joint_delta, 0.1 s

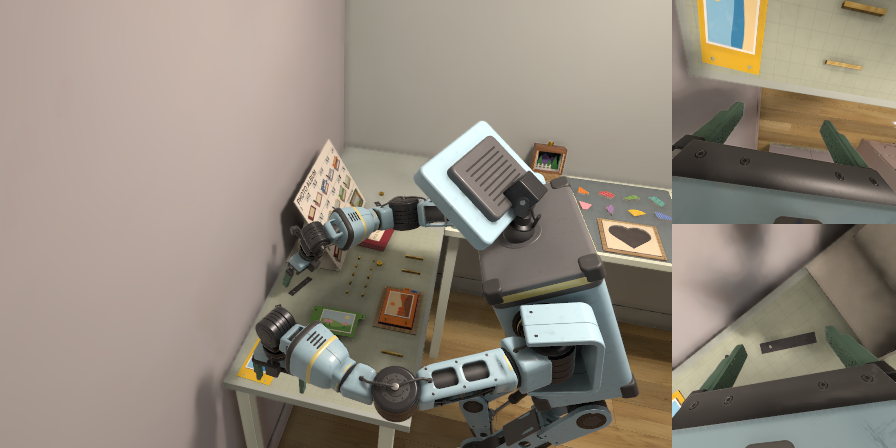R joints 97 20 -67 63 -135 88 70, 696 -209 58, 32 -20 -92, -53 -85 0, 110. L joints 105 22 -69 55 -109 96 -72, 660 224 92, 1 -1 -100, -98 20 -1, 108. Torso joints 402. Base. Camera 418 1006 1222, 10 -78 -61, -99 -13 0

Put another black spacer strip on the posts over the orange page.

R498500499500499498501500
